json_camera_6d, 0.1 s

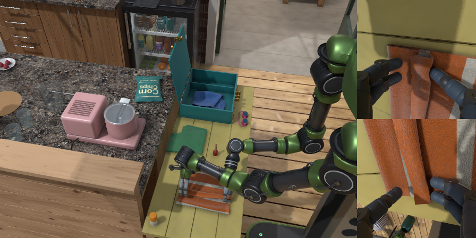R 225 362 1654, -8 92 38, 29 -34 89, 40, tips 0 -29 145, 12 28 146, -12 28 146. L 32 339 1678, -6 91 42, 24 -40 89, 40, tips 0 29 146, 12 -28 147, -12 -28 146. Base. Camera 1472, -1 -70 -72
{"right": {"position": [0.225, 0.362, 1.654], "rotation": [-0.954, -0.180, 0.240, 0.289, -0.342, 0.894], "gripper": 0.040, "thumb": [0.000, -0.029, 0.145], "index": [0.012, 0.028, 0.146], "middle": [-0.012, 0.028, 0.146]}, "left": {"position": [0.032, 0.339, 1.678], "rotation": [-0.969, -0.156, 0.190, 0.238, -0.395, 0.887], "gripper": 0.040, "thumb": [0.000, 0.029, 0.146], "index": [0.012, -0.028, 0.147], "middle": [-0.012, -0.028, 0.146]}, "base": [0.000, 0.000, 0.000]}

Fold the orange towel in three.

{"right": {"position": [0.227, 0.354, 1.655], "rotation": [-0.955, -0.177, 0.238, 0.291, -0.396, 0.871], "gripper": 0.040, "thumb": [0.000, -0.030, 0.145], "index": [0.012, 0.028, 0.146], "middle": [-0.012, 0.028, 0.146]}, "left": {"position": [0.033, 0.331, 1.678], "rotation": [-0.968, -0.162, 0.191, 0.245, -0.442, 0.863], "gripper": 0.040, "thumb": [0.000, 0.029, 0.146], "index": [0.012, -0.028, 0.147], "middle": [-0.012, -0.029, 0.146]}, "base": [0.000, 0.000, 0.000]}
